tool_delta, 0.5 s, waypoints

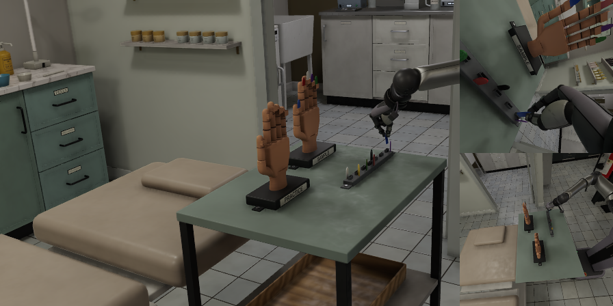R 403 526 1658, 26 93 24, -68 0 73, 0, tips 13 34 104, 15 43 105, 5 37 59, -8 34 52. Base. Camera 1468, -3 31 95, 100 8 0

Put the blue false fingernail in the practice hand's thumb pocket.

R534470374498500500501t501509497i501490496m500500496r500500497 B500500500
